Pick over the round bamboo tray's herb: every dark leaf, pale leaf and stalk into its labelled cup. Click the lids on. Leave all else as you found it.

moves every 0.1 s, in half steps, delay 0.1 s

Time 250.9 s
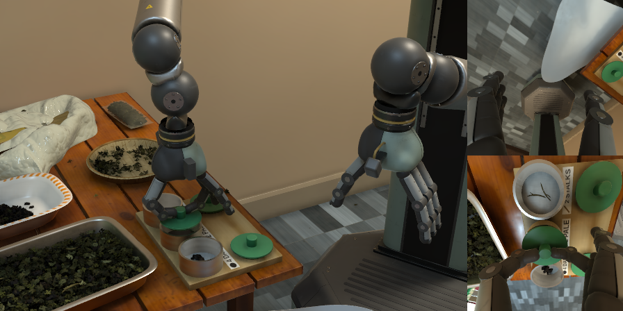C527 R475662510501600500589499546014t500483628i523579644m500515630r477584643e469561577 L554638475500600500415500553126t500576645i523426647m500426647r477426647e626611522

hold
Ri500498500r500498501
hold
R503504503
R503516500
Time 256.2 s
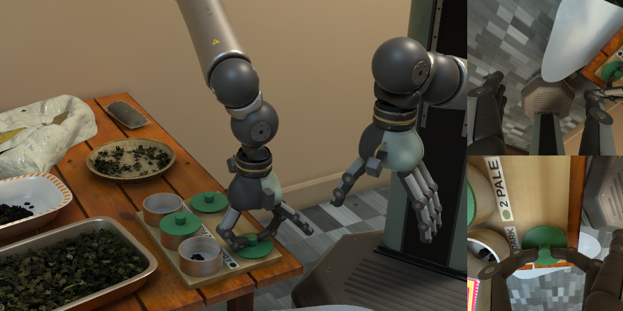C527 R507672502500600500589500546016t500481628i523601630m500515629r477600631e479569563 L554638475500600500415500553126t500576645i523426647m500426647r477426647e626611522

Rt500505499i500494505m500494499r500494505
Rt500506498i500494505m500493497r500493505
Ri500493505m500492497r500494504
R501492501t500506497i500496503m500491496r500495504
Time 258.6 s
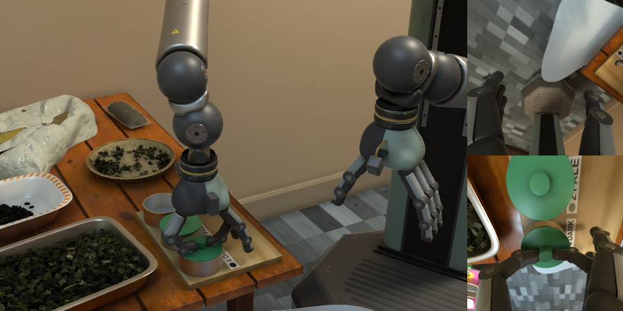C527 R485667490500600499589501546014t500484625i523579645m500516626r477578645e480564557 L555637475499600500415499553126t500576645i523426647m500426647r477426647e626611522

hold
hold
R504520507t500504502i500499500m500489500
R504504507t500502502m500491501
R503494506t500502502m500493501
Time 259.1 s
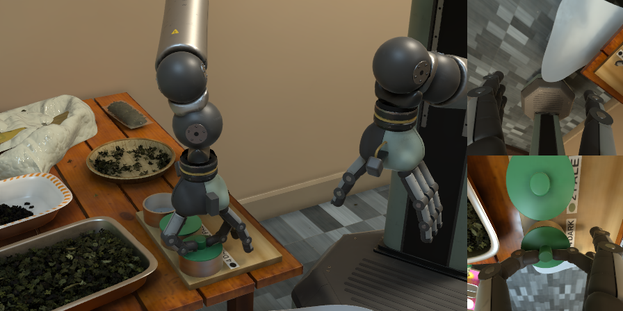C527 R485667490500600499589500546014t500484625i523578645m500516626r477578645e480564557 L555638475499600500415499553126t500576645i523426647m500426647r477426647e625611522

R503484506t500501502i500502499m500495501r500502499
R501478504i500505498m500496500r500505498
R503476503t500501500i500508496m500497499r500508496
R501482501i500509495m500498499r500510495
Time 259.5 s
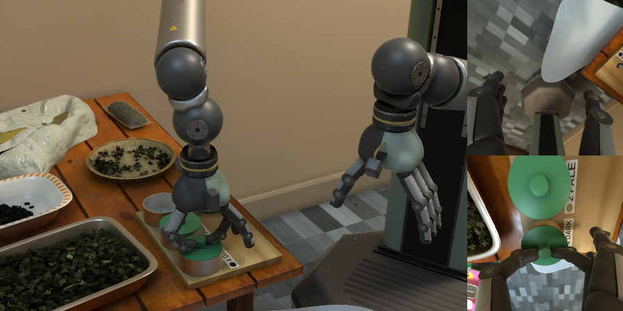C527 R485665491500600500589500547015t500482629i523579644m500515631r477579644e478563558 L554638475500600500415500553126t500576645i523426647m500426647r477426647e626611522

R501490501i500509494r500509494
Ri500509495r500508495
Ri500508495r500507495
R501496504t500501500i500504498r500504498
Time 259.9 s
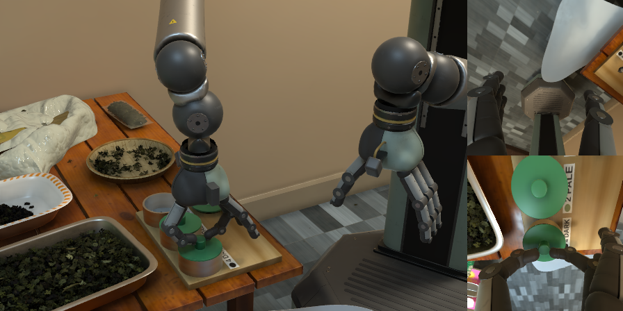C527 R485663491500600500589500546014t500482629i523590639m500514630r477589639e478562558 L554637475500600500415500553126t500576645i523426647m500426647r477426647e626611522

R503484523i500497501m500499500r500499501
R505474548t500499500i500496502m500501500r500495503
R506480581i500498501m500503501r500498501e461488569
R506492606t500495500i500506496m500507501r500505496
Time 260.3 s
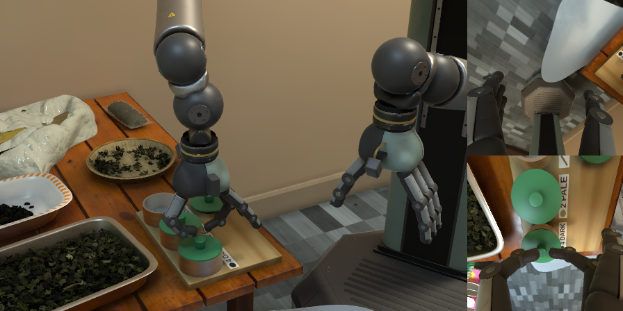C527 R485660496500600500589500546013t500483629i523591638m500513630r477591638e474561563 L554638475500600500415500553126t500576645i523426647m500426647r477426647e626611522

R507500619t500493500i500509494m500509500r500510493
R507502619i500509493m500507500r500509493
R507508613i500506495r500507495
R506518606i500504496r500504496
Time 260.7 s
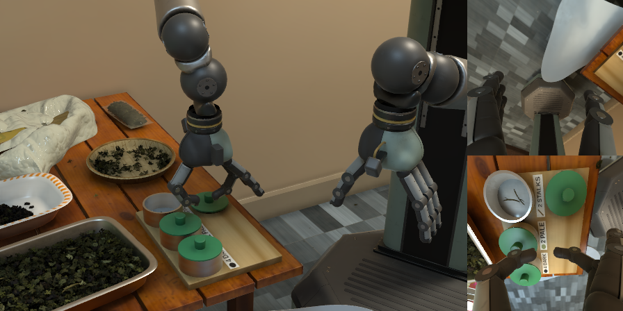C527 R486660520500600500589500546026t500477629i523598633m500521630r477598633e466559585 L554637475500600500415500553126t500576645i523426647m500426647r477426647e626611522

R508530585
R505536557
R504524527i500501499r500502498
R501508510r500502498
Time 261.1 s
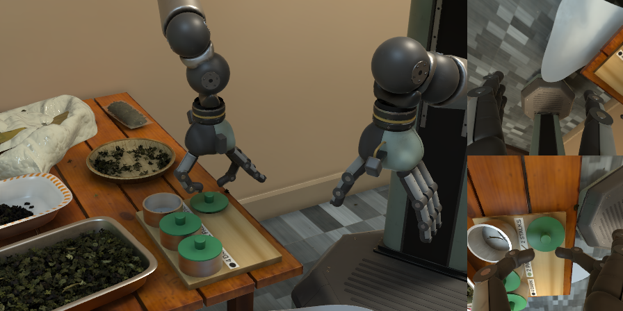C527 R487666538500600500589500546030t500475629i523602630m500523631r477599633e465558600 L554637475500600500415500553126t500576645i523426647m500426647r477426647e626611522

Ri500501500
hold
R501500499t500502500m500498500r500505496
R501510499t500506500m500495500
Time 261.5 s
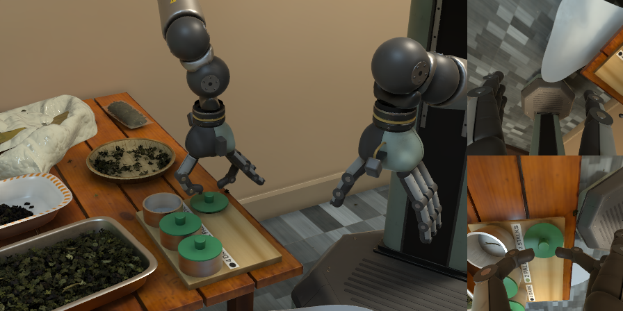C527 R487667539500600500589500546030t500475629i523603628m500523631r477597634e465559600 L554637475500600500415500553126t500576645i523426647m500426647r477426647e626611522

R500520500t500509500m500492500
R500524500t500511500m500489500
R501520501t500500499m500497499
R503512503t500496500m500499500
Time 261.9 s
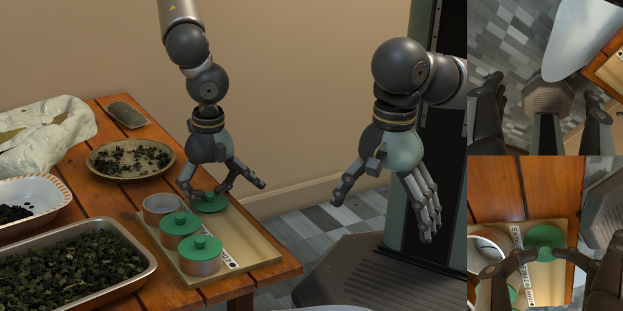C527 R487671539500600500589500546016t500482629i523603629m500516631r477601631e466561600 L554637475500600500415500553126t500576645i523426647m500426647r477426647e626611522

Rt500498499i500499501m500495498r500500499
Rt500504498i500496503m500491496r500497502
Rt500507496i500493506m500488494r500494505
Ri500493505m500490495r500494505
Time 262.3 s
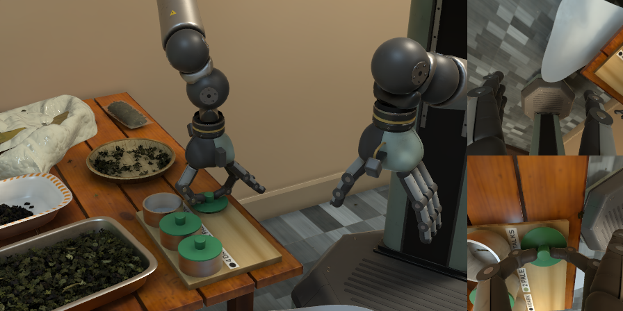C527 R487672539500600500589500546016t500480628i523601630m500513630r477599632e466561599 L554638475500600500415500553126t500576645i523426647m500426647r477426647e626611522

Rt500508497i500494505m500489495r500495504
Ri500494505r500496503
R501492499i500493504
R497458497i500494504r500497502
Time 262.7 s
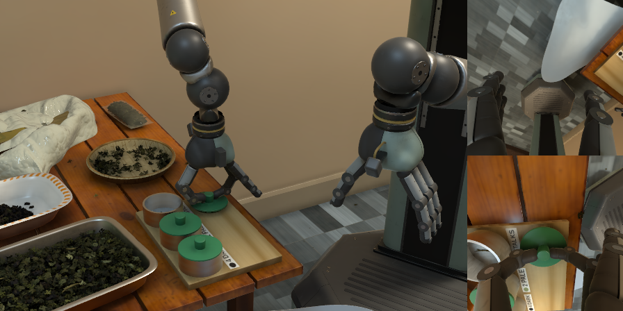C527 R487672539500600500589500546014t500481628i523594636m500513630r477592638e466561600 L554637475500600500415500553126t500576645i523426647m500426647r477426647e626611522

R487430493
R448444473i500493504
R410476454e493480470
R404496451
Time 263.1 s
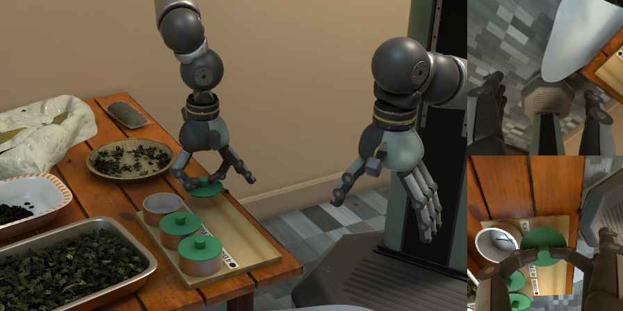C527 R482662537500600500589500546014t500482628i523588640m500513630r477589640e464557600 L554637475499600500415500553126t500576645i523426647m500426647r477426647e626611522

R424502460
R461500480i500497501m500488494r500499500
R489498494
Ri500497501r500498501
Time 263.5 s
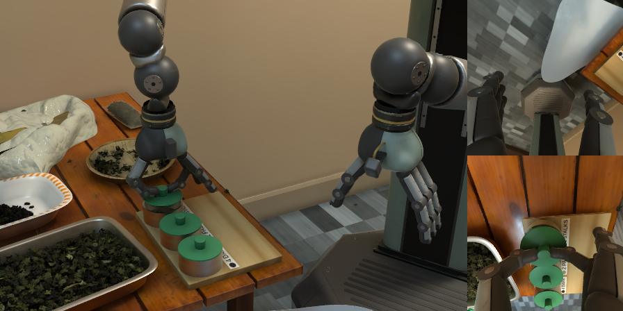C527 R466662528501600500589499546014t500482628i523582644m500513630r477588640e464555594 L554638475500600500415500553126t500576645i523426647m500426647r477426647e626611522

Ri500497501r500496502
R501500501r500495503
R504510501
R506520503r500496502
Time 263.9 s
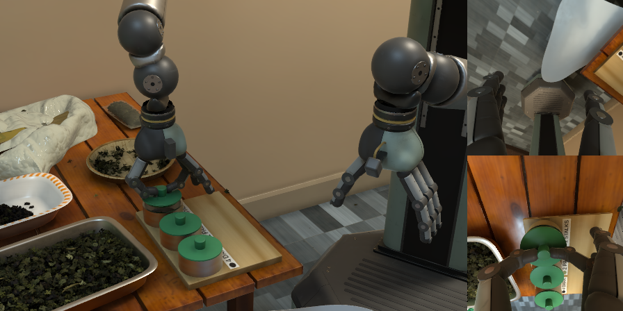C527 R465662528500600500589500546014t500482628i523578645m500513630r477584642e464555594 L554638475500600500415500553126t500576645i523426647m500426647r477426647e626611522

R504526504
R503526503
R503532503
R503542503t500506499m500489496r500498500
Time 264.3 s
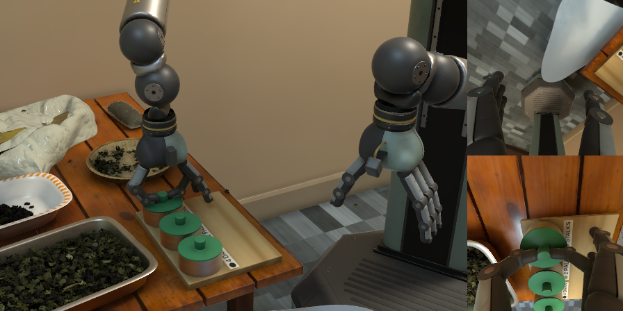C527 R466666528500600500589500546013t500482627i523578645m500513629r477581644e465557593 L554637475499600500415500553126t500576645i523426647m500426647r477426647e626611522

R503540506
hold
Rr500499501
hold
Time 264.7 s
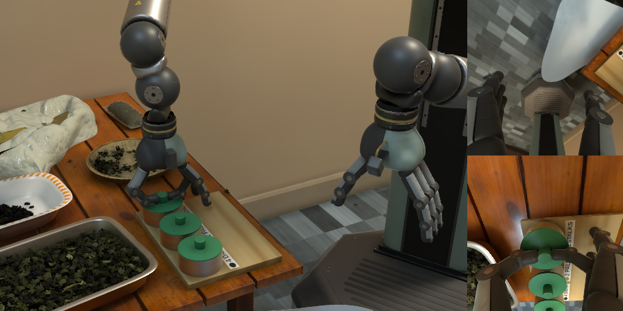C527 R465667528500600499589501546014t500483624i523578645m500515626r477578644e465558592 L555637475499600500415499553126t500576645i523426647m500426647r477426647e626611522

hold
R506520506t500503503m500490501
R506504506t500502503m500492502
R506494506t500501503i500501500m500494502
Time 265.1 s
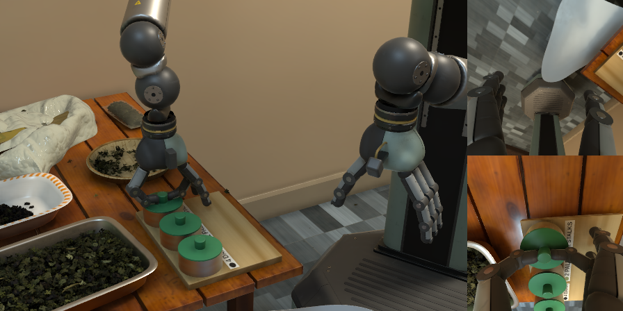C527 R466667528500600499589500546014t500482625i523578645m500514627r477578645e465558592 L555638475499600500415499553126t500576645i523426647m500426647r477426647e625611522

R503484506i500503499m500496501r500503498
R504478504t500501501i500506497m500497500r500506496
R503478503i500508496r500509495
R503482500t500502499i500510495m500497499r500510494
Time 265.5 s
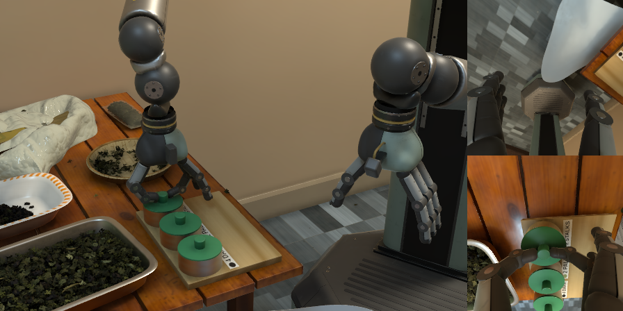C527 R466665529500600500589500546016t500480629i523581643m500514631r477581643e464557593 L554637475500600500415500553126t500576645i523426647m500426647r477426647e626611522

Ri500510495m500498499r500510495
Ri500508495r500508495
Ri500505496r500506496
R501492501t500501500i500504497m500499500r500503498
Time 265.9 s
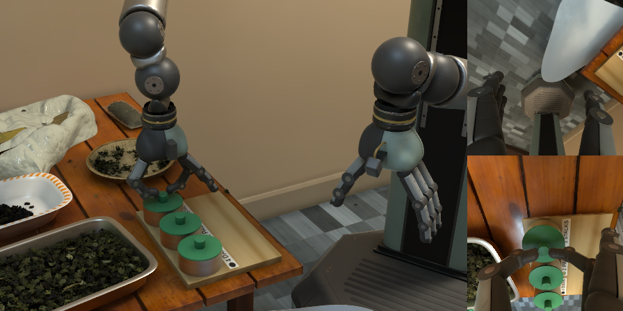C527 R466663529500600500589500546014t500481629i523592638m500513630r477592637e464556594 L554637475500600500415500553126t500576645i523426647m500426647r477426647e626611522

R504468501t500501500i500500501r500499501
R510440504t500499500m500501500
R528422514t500496500i500502499m500506500r500503498
R546414525t500492500i500504496m500510500r500507495
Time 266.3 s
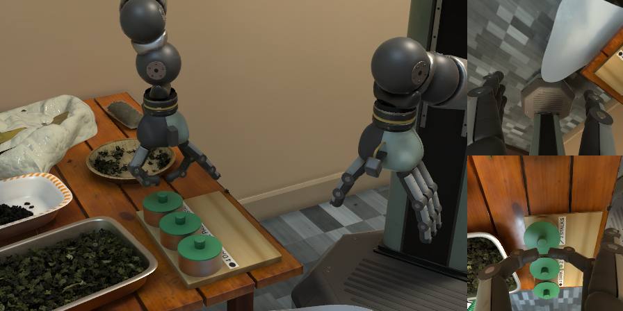C527 R467655529500600500589500546013t500481629i523593637m500512630r477593637e463553596 L554637475500600500415500553126t500576645i523426647m500426647r477426647e626611522

R566422533t500490500i500508494m500512500r500508494e488456528
R576432538t500489500i500507494m500513500r500506495e488450520
R566450533t500491500m500510500e491456508
R551464526r500502498e493462504
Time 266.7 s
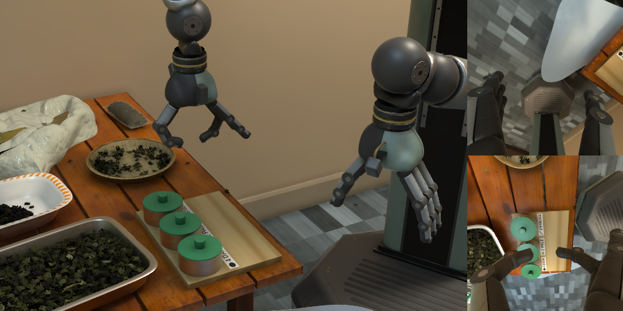C527 R481639536500600499589501546036t500472629i523600631m500526630r477601631e461544602 L554637475500600500415500553126t500576645i523426647m500426647r477426647e626611522

R528480514t500497500
Rt500499501i500501499r500501499
Rr500503498
hold
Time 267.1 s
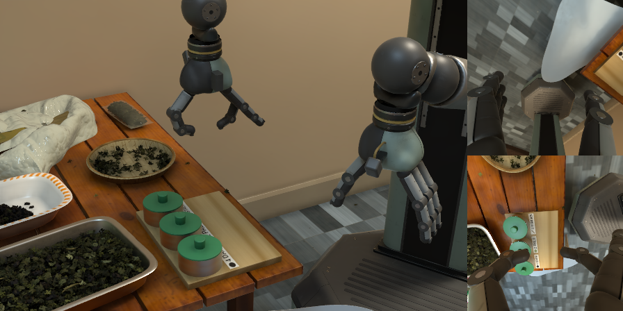C527 R486635539500600500589500546045t500467629i523602630m500530630r477600631e460539603 L554638475500600500415500553126t500576645i523426647m500426647r477426647e626611522

Rr500502498
hold
hold
hold
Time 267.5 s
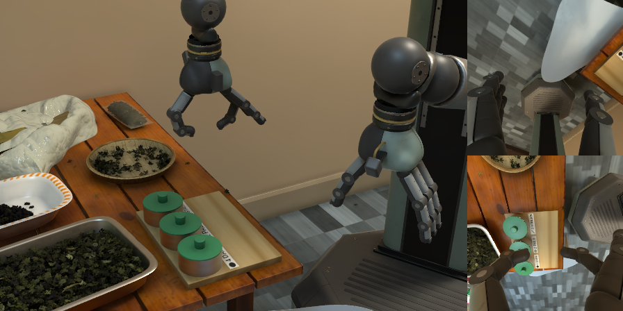C527 R486635539500600500589500546045t500468629i523602629m500530630r477603629e460539603 L554637475500600500415500553126t500576645i523426647m500426647r477426647e626611522

hold
hold
hold
hold
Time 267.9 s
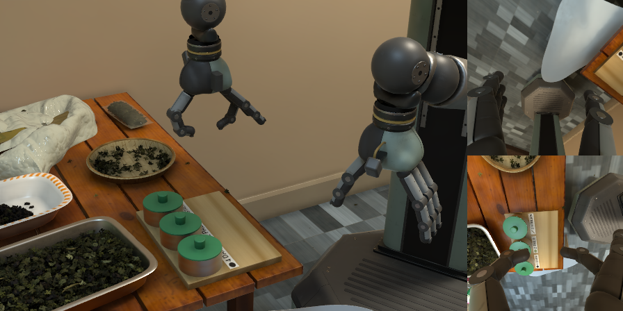C527 R486635539500600500589500546045t500468629i523602629m500530630r477603629e460539603 L554637475500600500415500553126t500576645i523426647m500426647r477426647e626611522

hold
hold
hold
hold
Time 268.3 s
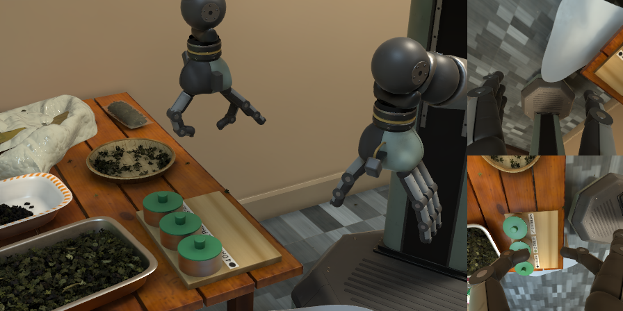C527 R486635539500600500589500546045t500468629i523602629m500530630r477603629e460539603 L554637475500600500415500553126t500576645i523426647m500426647r477426647e626611522

done
